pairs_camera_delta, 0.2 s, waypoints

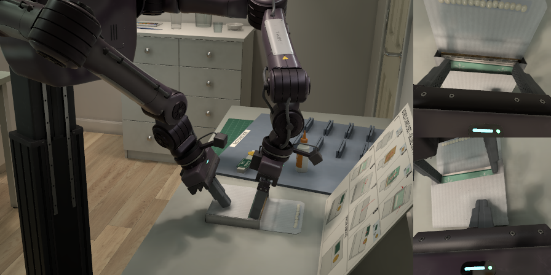R 40 143 1207, 55 77 34, -23 52 -82, 0. L 120 146 1226, -25 89 39, -23 34 -91, 110. Base. Camera 600, 2 -93 -36

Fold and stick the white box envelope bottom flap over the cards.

R: position x=-1 y=+8 z=+3 rotation rx=+0.0 ry=-0.3 rz=+0.6 | L: position x=-1 y=+2 z=+0 rotation rx=+0.5 ry=+0.0 rz=+0.3 | base forward=+0 left=+0 turn_left=+0.0
